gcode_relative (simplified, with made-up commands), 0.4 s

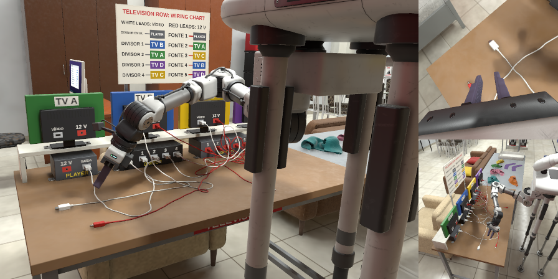R 546 385 103, 25 45 -86, 88 -48 0, 27. Base. Camera -395 611 467, 82 -52 -25, -53 -85 3

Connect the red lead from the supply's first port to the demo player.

G91 G1 X-59.6 Y10.5 Z-16.1 A-0.2 B-0.4 C20.4 S26.8
